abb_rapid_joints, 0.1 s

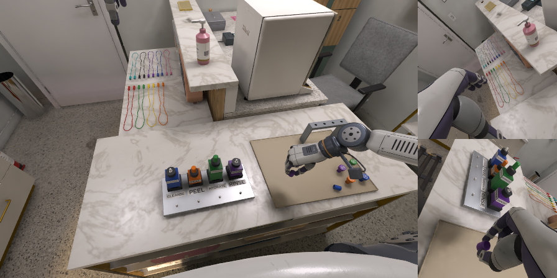R joints 9 87 -40 108 117 -43 -74, 380 -372 105, 0 0 -100, 34 94 0, 5, tips 15 32 124, 16 59 126, 7 44 64, -10 41 57, -21 40 52. L joints 106 20 -65 78 66 -102 51, 620 80 560, 0 0 -100, -100 0 0, 96, tips 15 12 123, 21 -106 124, 4 -106 125, -13 -107 122, -28 -104 102. Torso joints 802. Base. Camera 125 -16 688, 62 -13 -77, -20 -98 0
T_ROB_R: MoveAbsJ [9.4,86.8,-39.8,107.5,117.3,-43.2,-73.6], vmax, fine, tool0;
T_ROB_R: g_MoveTo 4.6;
T_ROB_R: Set_thumb [15.0,31.8,124.2];
T_ROB_R: Set_index [15.7,58.8,125.6];
T_ROB_R: Set_middle [6.6,44.0,64.4];
T_ROB_R: Set_ring [-9.6,40.8,57.3];
T_ROB_R: Set_little [-21.1,40.2,51.7];
T_ROB_L: MoveAbsJ [105.8,20.5,-64.6,78.1,66.5,-102.1,50.6], vmax, fine, tool0;
T_ROB_L: g_MoveTo 96.0;
T_ROB_L: Set_thumb [15.1,12.0,123.1];
T_ROB_L: Set_index [21.1,-105.7,124.2];
T_ROB_L: Set_middle [4.0,-106.2,125.3];
T_ROB_L: Set_ring [-12.5,-106.9,121.5];
T_ROB_L: Set_little [-28.1,-104.4,102.2];
Set_torso [801.7];
Set_base [0.0,0.0,0.0];

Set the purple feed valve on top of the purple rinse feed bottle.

T_ROB_R: MoveAbsJ [14.9,81.1,-38.2,111.6,105.7,-47.7,-59.0], vmax, fine, tool0;
T_ROB_R: g_MoveTo 0.0;
T_ROB_R: Set_thumb [16.3,47.5,119.3];
T_ROB_R: Set_index [17.9,44.4,120.6];
T_ROB_R: Set_middle [6.6,44.8,63.2];
T_ROB_R: Set_ring [-10.4,41.5,56.7];
T_ROB_R: Set_little [-21.0,41.0,51.1];
T_ROB_L: MoveAbsJ [105.8,20.5,-64.6,78.0,66.5,-102.1,50.6], vmax, fine, tool0;
Set_base [0.0,-0.1,0.0];
